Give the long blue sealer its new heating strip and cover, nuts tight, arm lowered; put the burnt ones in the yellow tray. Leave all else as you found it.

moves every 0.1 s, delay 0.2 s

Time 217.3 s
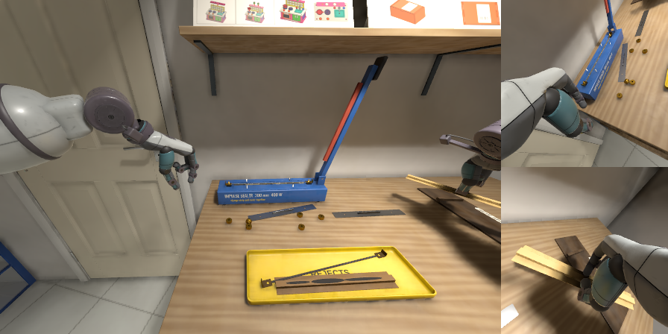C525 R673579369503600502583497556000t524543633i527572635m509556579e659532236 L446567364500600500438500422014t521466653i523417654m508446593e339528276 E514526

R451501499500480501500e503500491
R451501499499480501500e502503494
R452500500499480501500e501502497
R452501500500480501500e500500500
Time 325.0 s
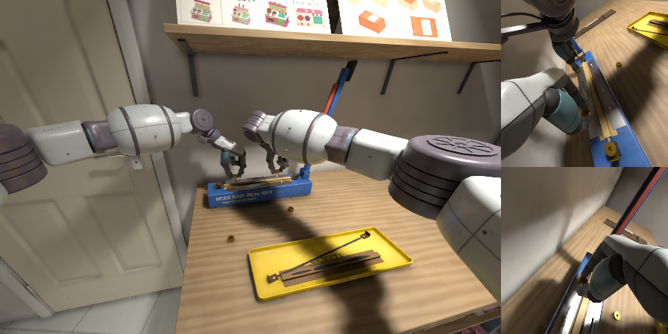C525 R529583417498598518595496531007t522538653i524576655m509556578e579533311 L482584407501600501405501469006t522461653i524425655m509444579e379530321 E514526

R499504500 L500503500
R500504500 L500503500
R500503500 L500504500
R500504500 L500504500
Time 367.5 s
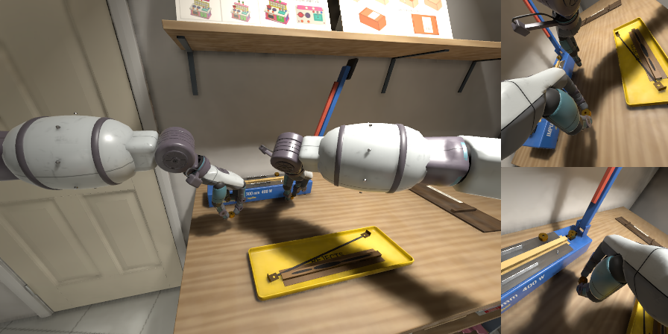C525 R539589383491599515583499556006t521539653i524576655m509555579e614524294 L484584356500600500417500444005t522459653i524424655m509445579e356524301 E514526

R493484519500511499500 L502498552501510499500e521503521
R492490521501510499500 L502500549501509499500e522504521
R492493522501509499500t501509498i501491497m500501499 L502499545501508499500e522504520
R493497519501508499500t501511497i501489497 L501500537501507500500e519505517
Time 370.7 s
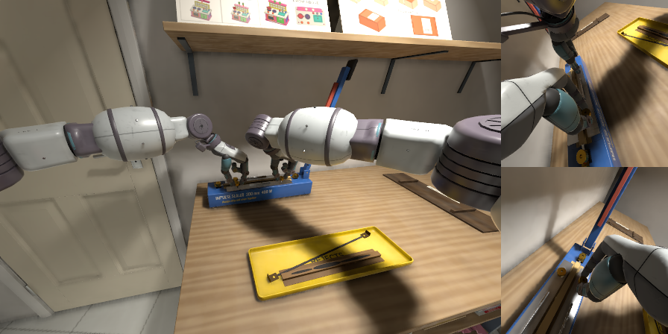C525 R532584404498598517595497531007t522539653i524576655m509556578e590525307 L485585394502600501405502469005t523459653i524424655m509444578e372529316 E514526

L500496499
hold
hold
hold
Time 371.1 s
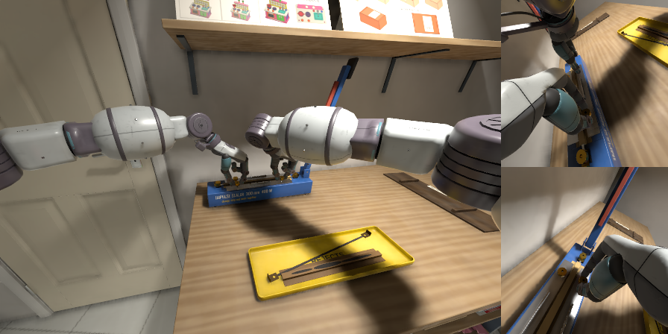C525 R532583403498598517595497531007t522539653i524576655m509556578e590524306 L485584394502600501405502469005t523459653i524424655m509444578e372528316 E514526

hold
R500499500
L500501500
hold
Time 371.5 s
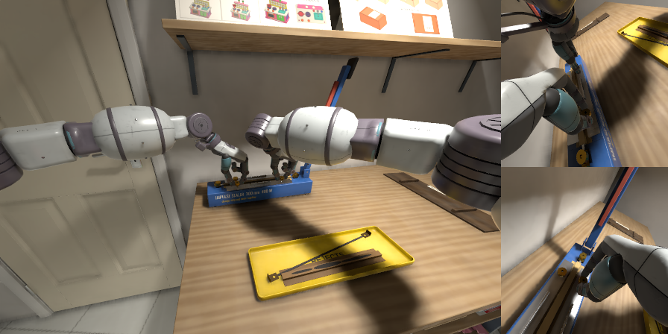C525 R532583403498598517595497531007t522539653i524576655m509556578e590524306 L485584394502600501405502469005t523459653i524424655m509444578e372528316 E514526

L500502500
hold
L500502500
hold
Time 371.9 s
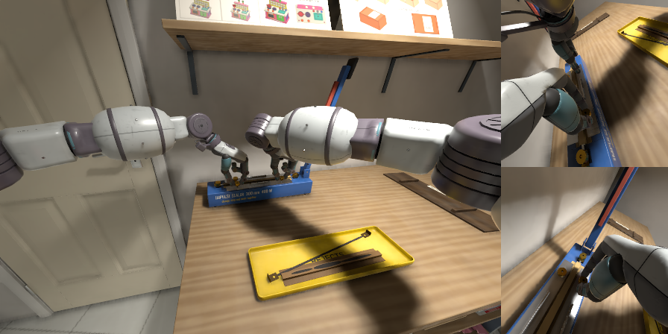C525 R532583403498598517595497531007t522539653i524576655m509556578e590524306 L485585394502600501405502469005t523459653i524424655m509444578e372529316 E514526

hold
L500501499
L500502499
hold
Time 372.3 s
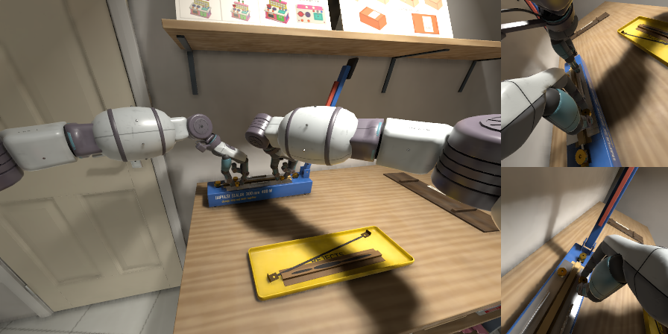C525 R532583403498598517595497531007t522539653i524576655m509556578e590524306 L485585394502600501405502469005t523459653i524424655m509444578e372529316 E514526

L500502500
Rt500508498i501490497
hold
L500501499
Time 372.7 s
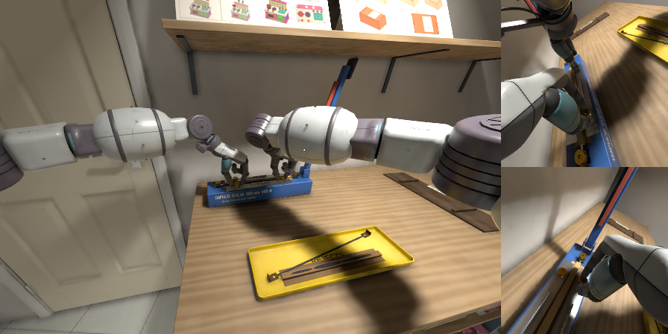C525 R532583403498598517595497531007t522539653i524576655m509556578e590524306 L485586394502600501405502469005t523459653i524424655m509444578e372529316 E514526

hold
hold
hold
hold
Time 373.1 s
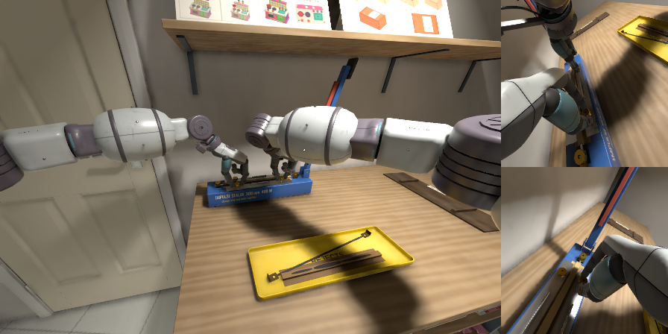C525 R532583403498598517595497531007t521539653i524576655m509556578e590524306 L485586394502600501405502469005t523459653i524424655m509444578e372529316 E514526

L500502500
hold
L500503500
hold
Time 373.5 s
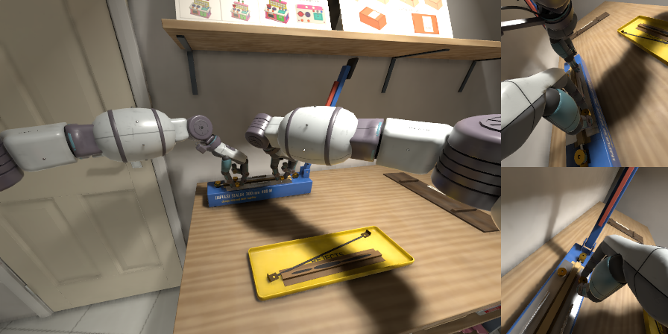C525 R532583404498598517595497531007t521539653i524576655m509556578e590524306 L485586394502600501405502469005t523459653i524424655m509444578e373529316 E514526

L500502499
L500500500
hold
hold
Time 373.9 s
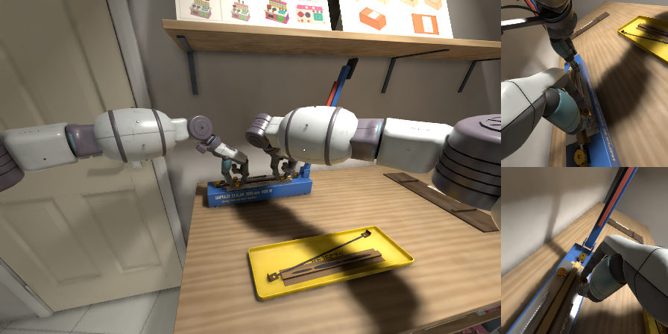C525 R532583404498598517595497531007t521539653i524576655m509556578e590524306 L485586394502600501405502469005t523459653i524424655m509444578e373529316 E514526

L500501499
L500502499
L500502500
L500502500
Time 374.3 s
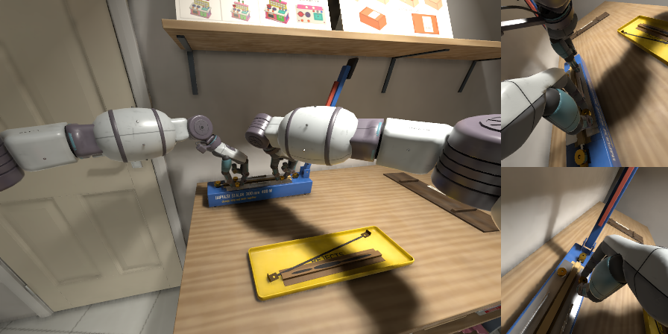C525 R532583403498598517595497531007t521539653i524576655m509556578e590524306 L485586394502600501405502469005t523459653i524424655m509444578e373529316 E514526

L501501499
L500500498
L500501500
hold
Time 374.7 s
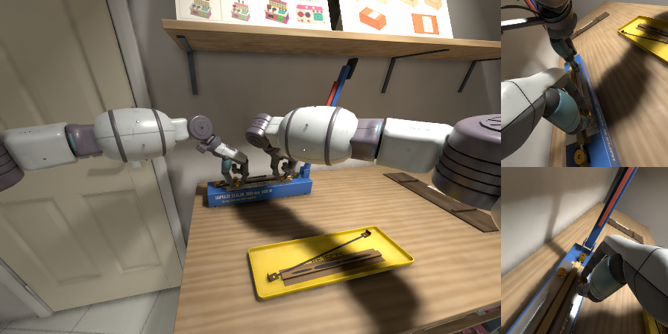C525 R532583404498598517595497531007t521539653i524576655m509556578e590524306 L485586394502600501405502469005t523459653i524424655m509444578e372529316 E514526

hold
hold
hold
hold
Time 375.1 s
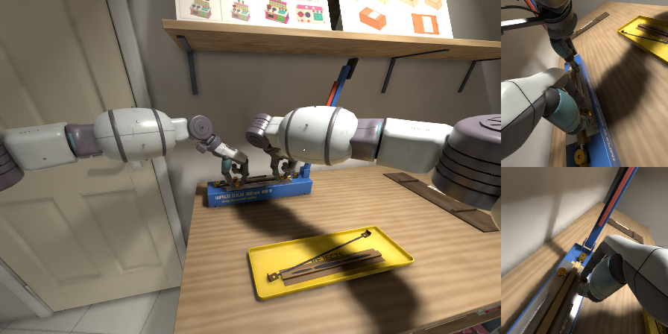C525 R532583404498598517595497531007t521539653i524576655m509556578e590524306 L485586394502600501405502469005t523459653i524424655m509444578e373529316 E514526

L499500499
L500499499
L500500500
L500501500
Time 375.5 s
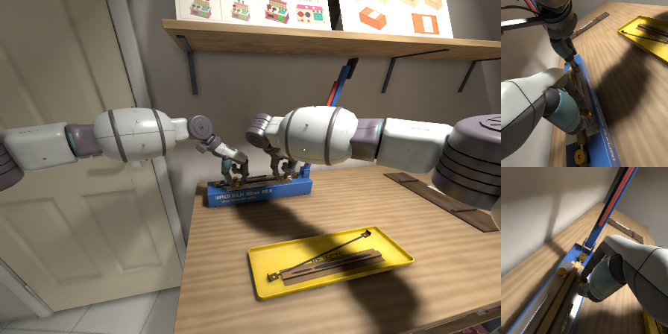C525 R532583403498598517595497531007t521539653i524576655m509556578e590524306 L485586394502600501405502469005t523459653i524423655m509444578e372529316 E514526

hold
L500502500
hold
L499500500
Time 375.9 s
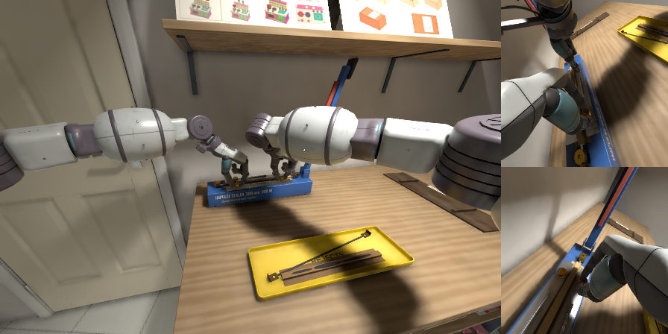C525 R532583404498598517595497531007t521539653i524576655m509556578e590524306 L485586394502600501405502469005t523459653i524424655m509444578e373529316 E514526

hold
L499500501
L499498501
L500499500
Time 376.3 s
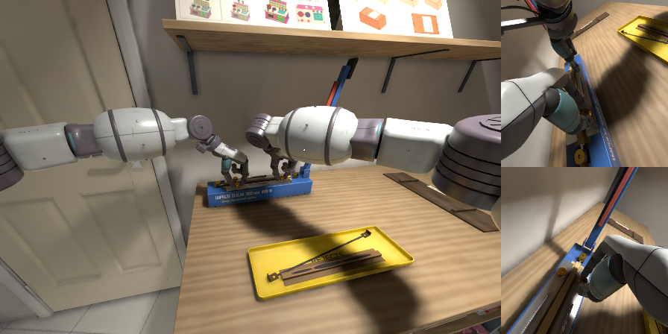C525 R532583403498598517595497531007t521539653i524576655m509556578e590524306 L485586394502600501405502469005t523459653i524424655m509444578e372529316 E514526

L500500500
L500501500
hold
L500502500
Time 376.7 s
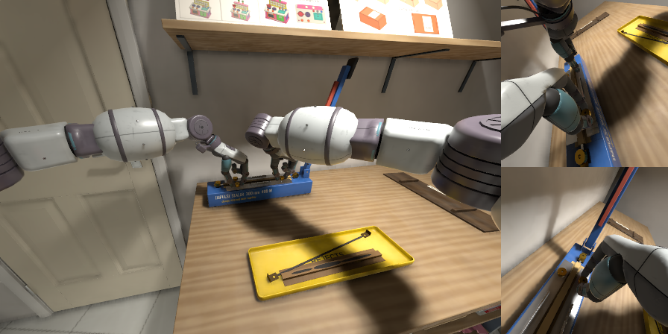C525 R532583403498598517595497531007t521539653i524576655m509556578e590524306 L485586394502600501405502469005t523459653i524424655m509444578e373529316 E514526

hold
L500501501
L501499501
L502500500
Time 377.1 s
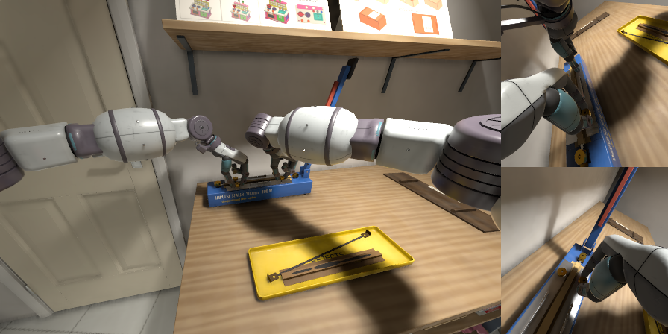C525 R532583404498598517595497531007t521539653i524576655m509556578e590524306 L485586394502600501405502469005t523459653i524424655m509444578e373529316 E514526

L502499500
L501498500
L500499500
L500500500
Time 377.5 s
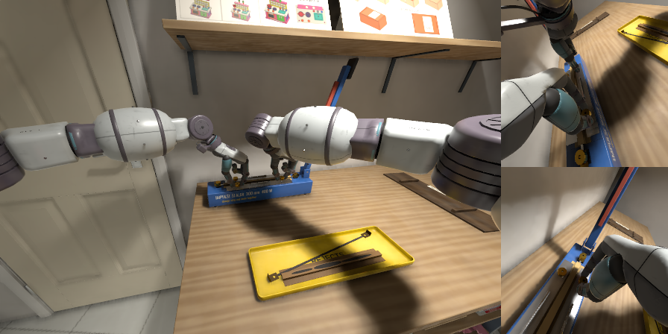C525 R532583404498598517595497531007t521539653i524576655m509556578e590524306 L485586394502600500405502469005t523460653i525424655m509444578e373528317 E514526

hold
L501501500
L500502500
L500502500
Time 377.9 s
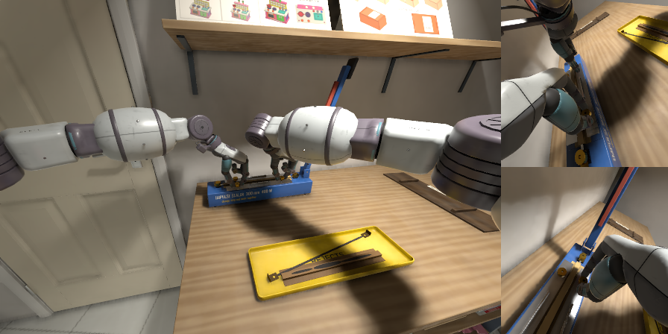C525 R532583404498598517595497531007t521539653i524576655m509556578e590524306 L485586394502600501405502469005t523460653i525424655m509444578e373528316 E514526

L501502499
L502501499
L501500499
L499500499
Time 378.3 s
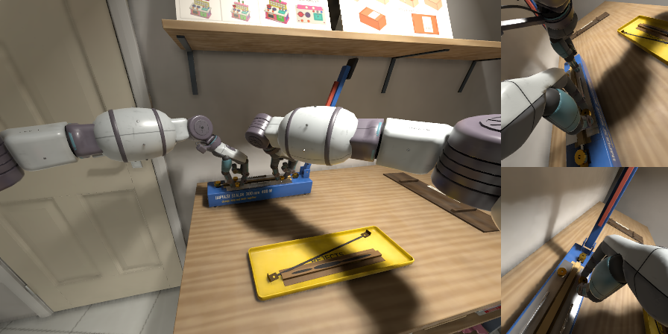C525 R532583404498598517595497531007t521539653i524576655m509556578e590524306 L485586394502600501405502469005t523460653i524424655m509444578e373528316 E514526

L499501499
hold
L500502500
hold
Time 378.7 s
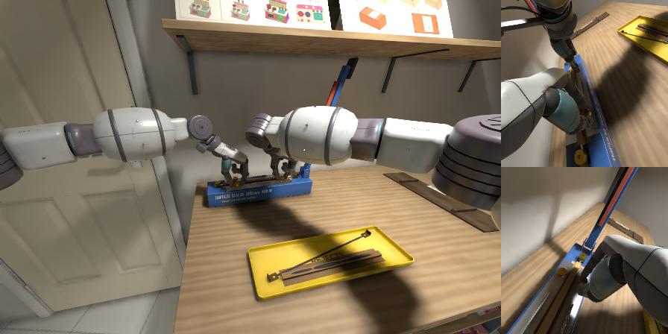C525 R532583403498598517595497531007t521539653i524576655m509556578e590524306 L485586394502600501405502469005t523460653i524424655m509444578e372528316 E514526

L500501498
L499500498
L499500499
L499501500
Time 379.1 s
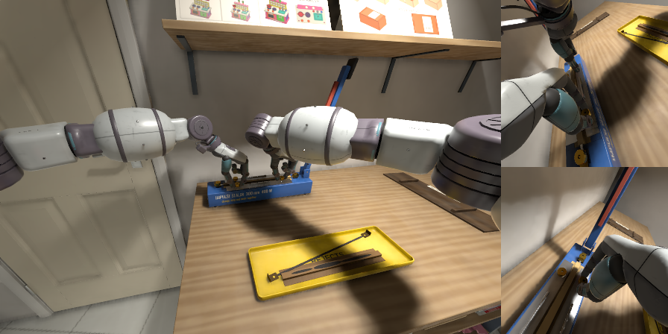C525 R532583403498598517595497531007t521539653i524576655m509556578e590524306 L485586394502600501405502469005t522459653i524424655m509444578e372528316 E514526

L500502500
hold
hold
L498501498
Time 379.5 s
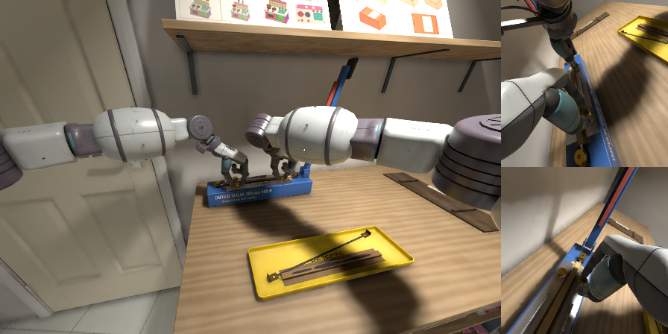C525 R532583404498598517595497531007t521539653i524576655m509556578e590524306 L485586394502600501405502469005t523459653i524424655m509444578e373528316 E514526

L499500499
L500501501
hold
hold
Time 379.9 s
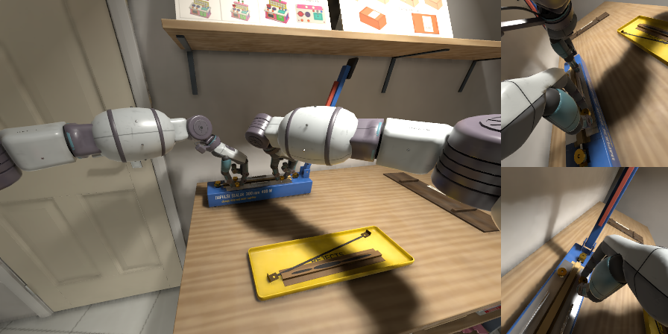C525 R532583403498598517595497531007t521539653i524576655m509556578e590524306 L485586394502600501405502469005t523459653i524423655m509444578e372528316 E514526

L500502500
L500501499
L498500499
hold
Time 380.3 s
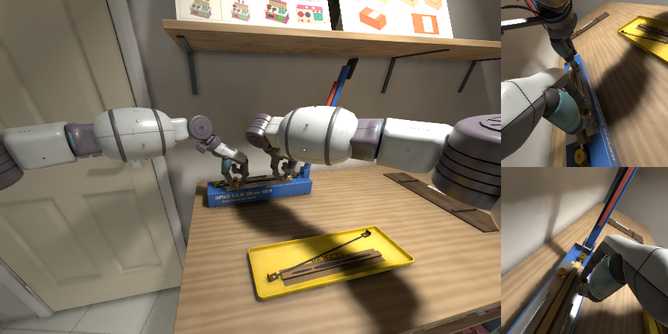C525 R532583404498598517595497531007t521539653i524576655m509556578e590524306 L485586394502600501405502469005t523459653i524423655m509444578e373528316 E514526

L499499499
L498498500
L499499501
L499500501
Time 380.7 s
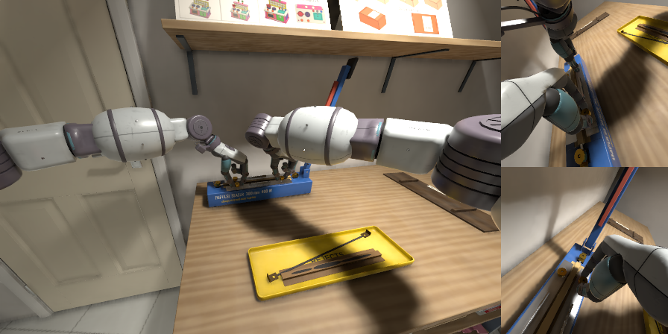C525 R532583403498598517595497531007t521539653i524576655m509556578e590524306 L485586394502600501405502469005t523458653i524423655m509444578e372528316 E514526

Rt502508498
L499501500
L500502501
hold
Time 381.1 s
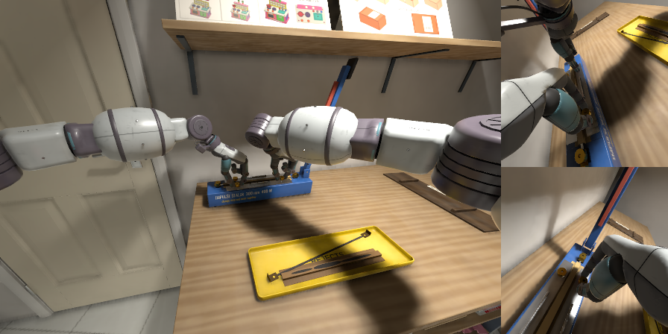C525 R532583404498598517595497531007t522539653i524575655m509556578e590524306 L485586394502600501405502469005t523458653i524423655m509444578e372528316 E514526

L499502500
L498501500
L499500502t501485495
L500500502
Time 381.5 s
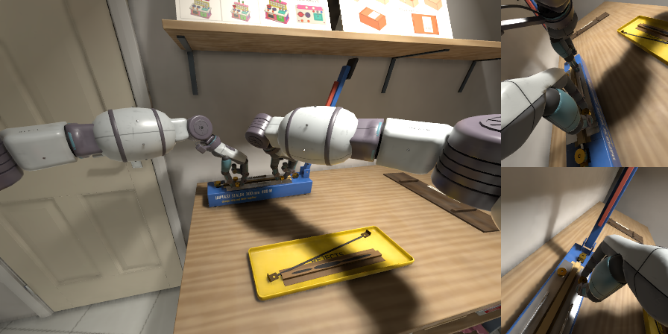C525 R532583404498598517595497531007t522538653i524575655m509556578e590524306 L485586394502600501405502469005t523458653i524423655m509444578e372528316 E514526

L500501502
L500502501
hold
L499502501
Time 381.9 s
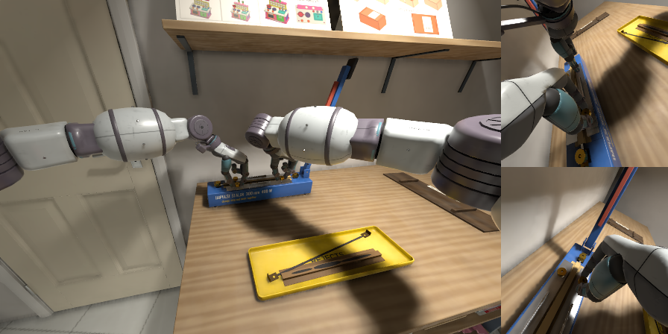C525 R532583404498598517595497531007t522539653i524575655m509556578e590524306 L485586395502600500405502469005t523459653i525423655m509444578e373528317 E514526

L499501502
Rt500508498 L500500502
L500501501
hold
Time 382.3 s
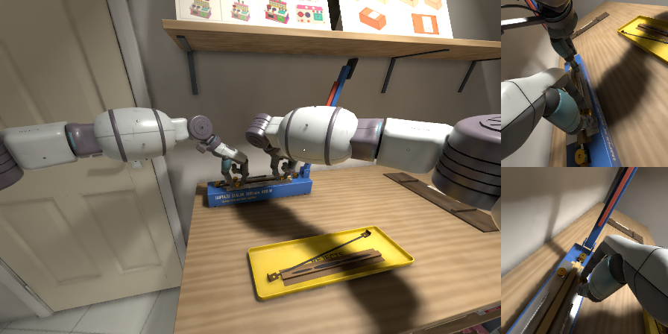C525 R532583404498598517595497531007t522538653i524575655m509556578e590524306 L485586395502600500405502469005t523459653i525424655m509444578e373528317 E514526

hold
hold
hold
L500500502
hold
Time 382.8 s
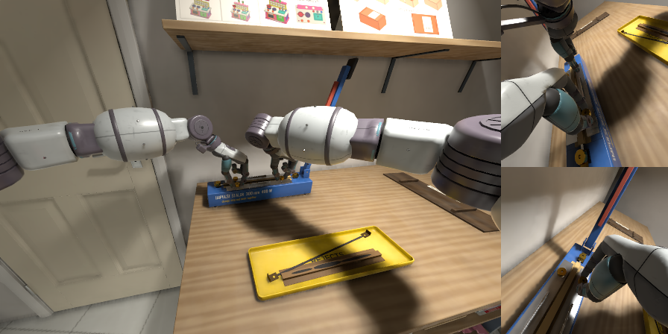C525 R532583404498598517595497531007t522539653i524575655m509556578e590524306 L485586395502600500405502469005t523460653i525424655m509444578e373528317 E514526

L500500501
L500501500
hold
L500502501
hold
L501500502
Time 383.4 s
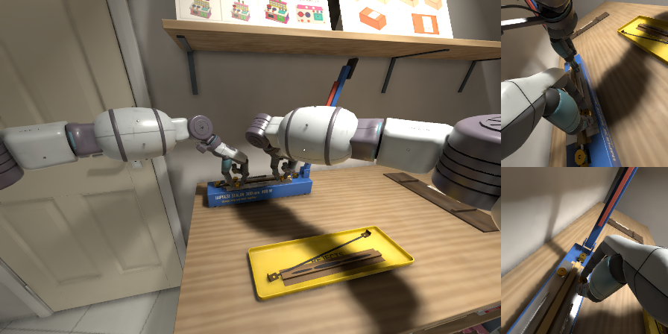C525 R532583404498598517595497531007t522539653i524575655m509556578e590524306 L485586394502600501405502469005t523460653i525424655m509444578e373528316 E514526

L501500501
L500500500
L500501500
hold
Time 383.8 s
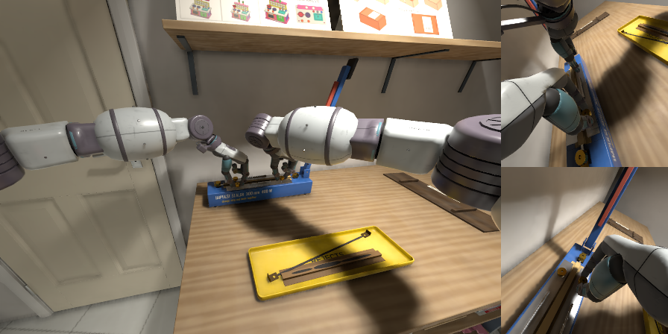C525 R532583404498598517595497531007t522539653i524575655m509556578e590524306 L485586394502600500405502469006t523460653i525424655m509444578e373528317 E514526

L500502500
Lt501482495
L502501501
L501500500
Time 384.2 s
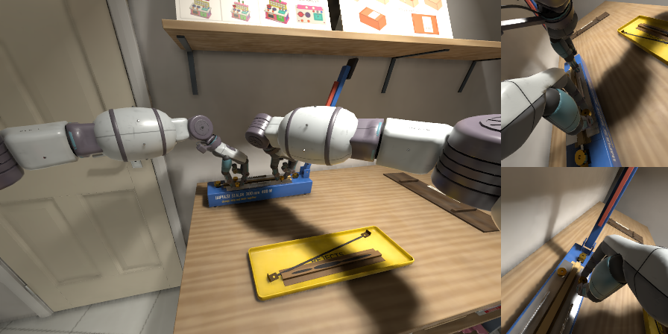C525 R532583404498598517595497531007t522539653i524575655m509556578e590524306 L485586394502600501405502469005t523460653i525424655m509444578e373528317 E514526

hold
L500501500
hold
L500502500
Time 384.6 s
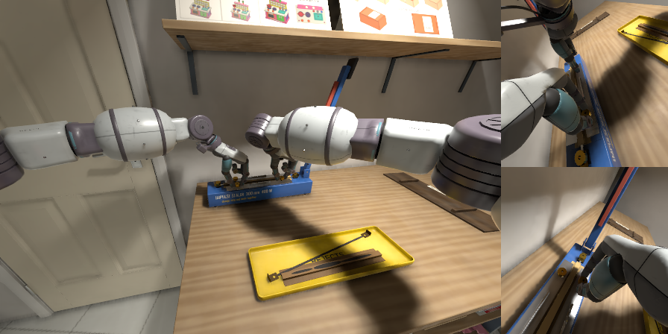C525 R532583404498598517595497531007t522539653i524575655m509556578e590524306 L485586394502600501405502469006t523460653i525425655m509444578e373528316 E514526

hold
L502500499t502482494i501515495
L501500499
L501501500
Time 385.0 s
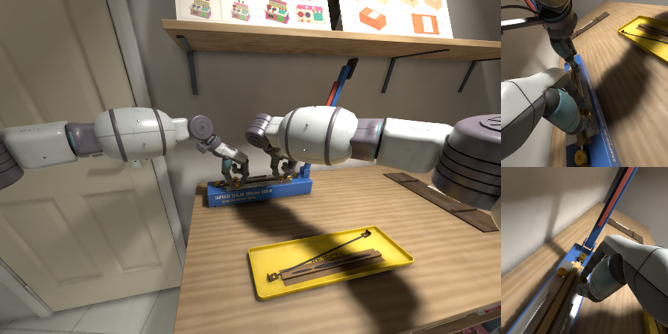C525 R532583404498598517595497531007t522539653i524575655m509556578e590524306 L486586394502600501405502469006t522461653i524425655m509444578e373528317 E514526

L500501500
L500502500
hold
L501501500
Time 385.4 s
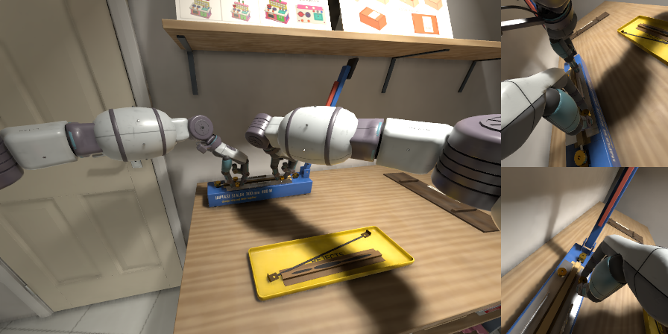C525 R532583404498598517595497531007t522539653i524575655m509556578e590524306 L485586394502600501405502469005t522460653i524425655m509444578e373528316 E514526

L502500499
L501500499
L500501499
hold
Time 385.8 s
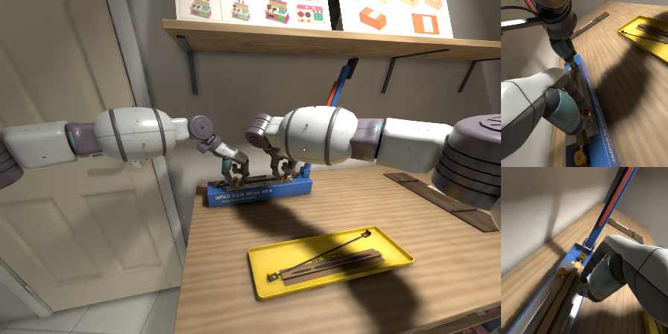C525 R532583403498598517595497531007t522539653i524575655m509556578e590524306 L486586394502600501405502469006t522460653i524425655m509444578e373528316 E514526

L500502499
hold
L501501499
L500500498
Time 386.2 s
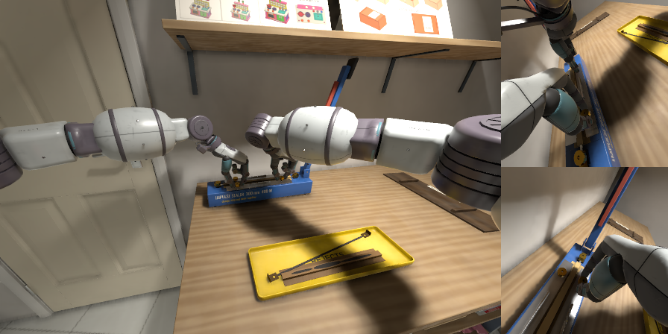C525 R532583404498598517595497531007t522539653i524575655m509556578e590524306 L485586394502600501405502469005t522460653i524424655m509444578e373528316 E514526

hold
L500501500
Rt499508498 L500502500
hold
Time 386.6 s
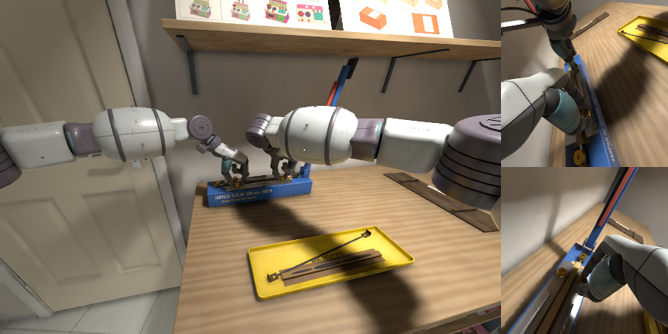C525 R532583403498598517595497531007t522538653i524575655m509556578e590524306 L485586394502600501405502469005t521460653i524424655m509444578e373528316 E514526

L500502499
L500501498
L500500499
L500501500
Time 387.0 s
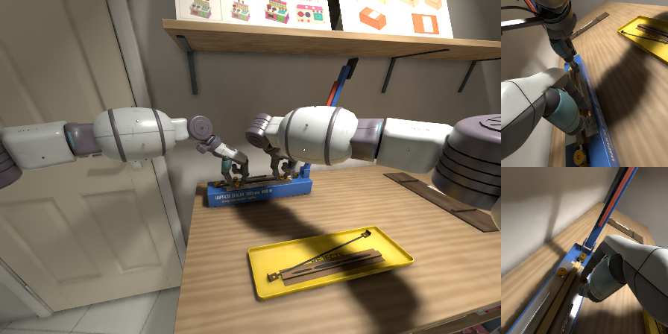C525 R532583403498598517595497531007t520539653i524575655m509556578e590524306 L485586394502600501405502469005t521459652i524424655m509444578e372528316 E514526

hold
hold
L500502500
L499501499
